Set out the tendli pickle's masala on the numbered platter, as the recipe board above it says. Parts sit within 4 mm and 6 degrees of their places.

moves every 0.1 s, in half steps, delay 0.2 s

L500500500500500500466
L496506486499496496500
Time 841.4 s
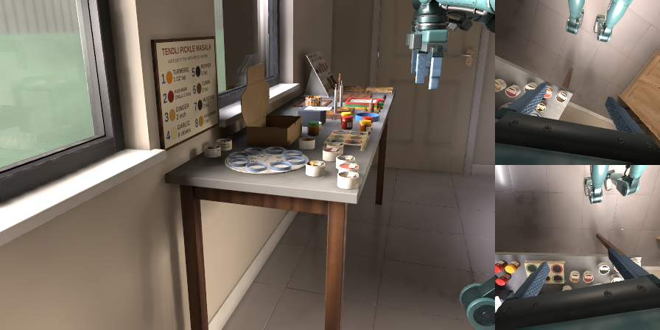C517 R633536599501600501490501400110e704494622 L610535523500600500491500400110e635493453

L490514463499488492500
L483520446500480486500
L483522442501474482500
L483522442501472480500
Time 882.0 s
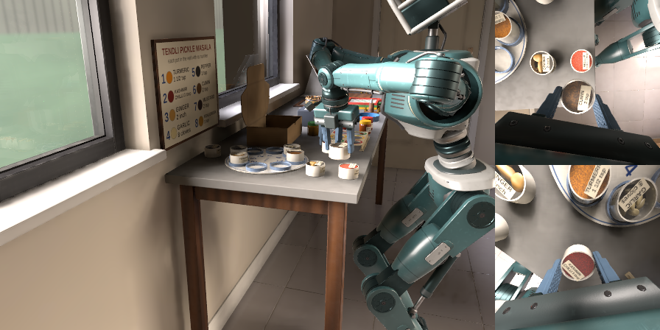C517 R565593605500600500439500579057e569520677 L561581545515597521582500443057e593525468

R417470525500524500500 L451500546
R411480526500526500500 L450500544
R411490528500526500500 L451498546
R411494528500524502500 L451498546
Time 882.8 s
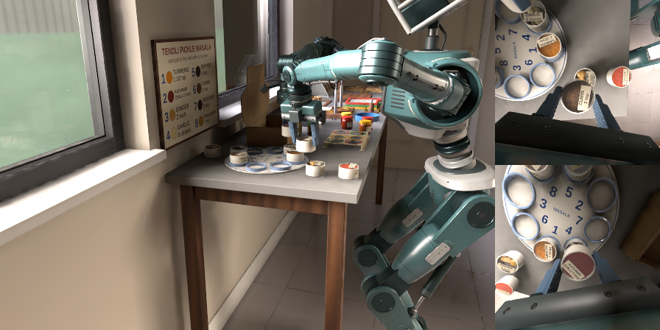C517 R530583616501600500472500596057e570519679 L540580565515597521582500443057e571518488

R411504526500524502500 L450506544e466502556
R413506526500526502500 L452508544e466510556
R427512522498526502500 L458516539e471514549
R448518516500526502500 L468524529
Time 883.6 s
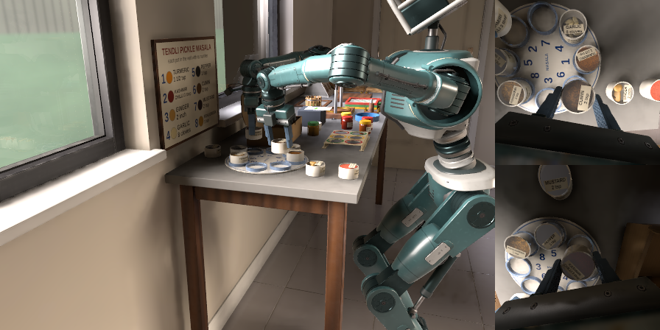C517 R501587626500600500506500600057e564527666 L523586580515597522582500443057e559520508

R500500500
L500500500
hold
R500508502 L500508500
R501526506 L500526502
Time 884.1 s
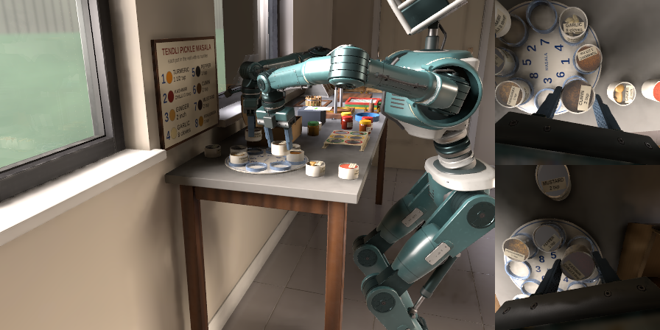C517 R501588626500600500508500600057e564528666 L523587580515597522582500443057e559521508

R499540508 L500538502
R499542506 L500538502
R498534502 L500530500
R500524500 L500522500
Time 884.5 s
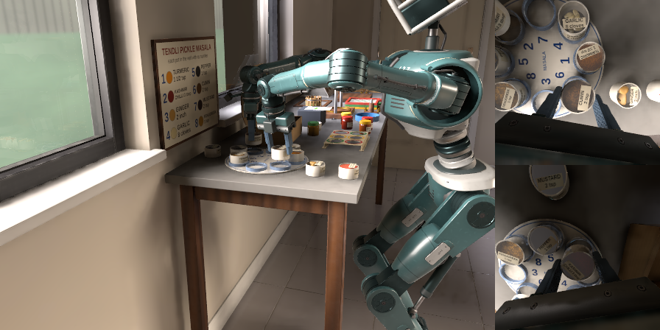C517 R501593627500600500508500600057e564530667 L523592580515597522582500443057e558523508

R500516500 L500516500
R500510500 L500512500
R500506500 L500508500
R500506500
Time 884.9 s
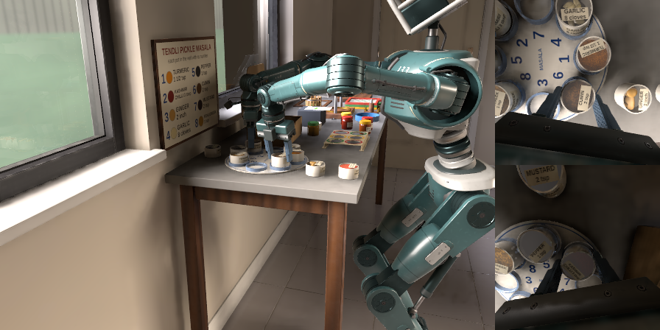C517 R501599627500600500508500600057e563533667 L523598580514597522582500443057e557526509

hold
hold
R498504500500500500519 L500500500500500500519
hold
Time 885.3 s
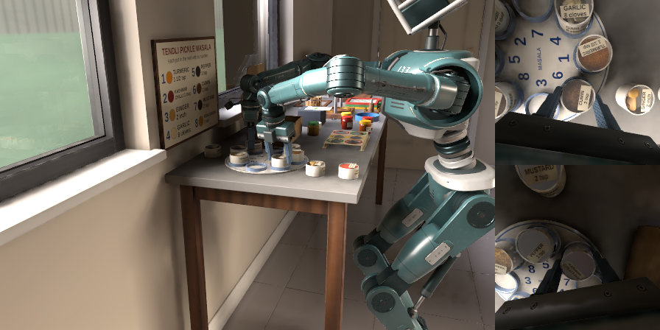C517 R501599627500600500508500600057e563533667 L523599580514597522582500443057e557527509

L500498500
R500494500 L500494500
R500474500500502502500 L500474500500502500500
R500450500501502506500 L502454498498506500500
